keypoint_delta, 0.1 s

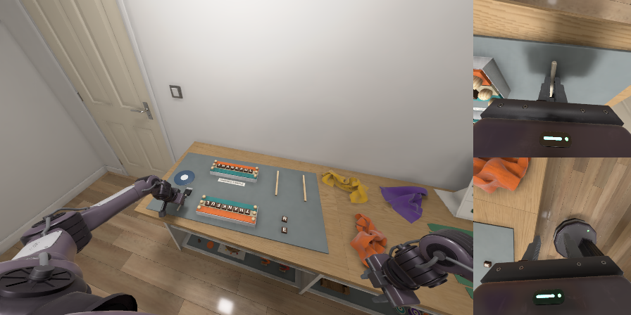R 420 641 125, 0 100 0, 3 0 -100, 47. L -302 760 516, 9 94 34, -97 0 24, 7. Base. Head 17 40. Camera 1589, 0 65 76, 100 0 0

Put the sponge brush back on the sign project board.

R500500500 L500502500485499504516499496 B500500500 E500500
